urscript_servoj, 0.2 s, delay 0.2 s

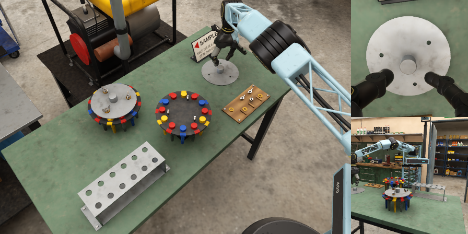R joints 35 77 -41 48 45 66 59, 646 -697 85, 1 0 -100, -59 -81 0, 50, tips 0 -38 176, 30 124 158, 0 35 178, -30 123 159. Torso joints 649. Base. Camera 499 382 1036, 21 -56 -80, -94 -35 0
servoj([0.6126, 1.3471, -0.7158, 0.8378, 0.7778, 1.1592, 1.0263])
rq_move(172)
set_thumb([0.000, -0.038, 0.176])
set_index([0.030, 0.124, 0.158])
set_middle([0.000, 0.035, 0.178])
set_ring([-0.030, 0.123, 0.159])
set_torso([0.649])
set_base([0.000, 0.000, 0.0000])

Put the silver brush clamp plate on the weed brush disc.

servoj([0.6191, 1.3902, -0.6993, 0.8189, 0.7823, 1.1271, 1.0333])
rq_move(171)
set_index([0.030, 0.125, 0.157])
set_middle([0.000, 0.036, 0.178])
set_ring([-0.030, 0.126, 0.156])
set_base([0.000, 0.000, 0.0004])
